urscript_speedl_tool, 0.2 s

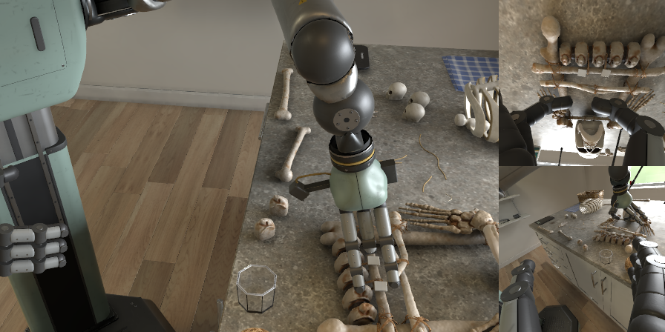R -271 414 472, 75 24 62, 62 10 -78, 126, tips 0 -75 145, 23 74 147, 0 74 147, -23 74 147. L 177 560 571, 26 97 -3, 6 1 100, 22, tips 0 21 129, 23 -103 129, 0 -19 131, -23 -103 129. Camera 719, 0 60 80, 100 1 0

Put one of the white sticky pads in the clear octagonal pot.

speedl(in_tool([0.000, 0.000, 0.000, 0.00, 0.00, 0.00]), a=5) # right
rq_move(0) # right
set_thumb([0.000, 0.000, 0.000]) # right
set_index([0.000, 0.000, 0.000]) # right
set_middle([0.000, 0.000, 0.000]) # right
set_ring([0.000, 0.000, 0.000]) # right
speedl(in_tool([-0.004, 0.001, 0.100, 0.00, 0.00, 0.00]), a=5) # left
rq_move(210) # left
set_thumb([0.000, 0.000, 0.000]) # left
set_index([0.000, 0.000, 0.000]) # left
set_middle([0.000, 0.000, 0.000]) # left
set_ring([0.000, 0.000, 0.000]) # left
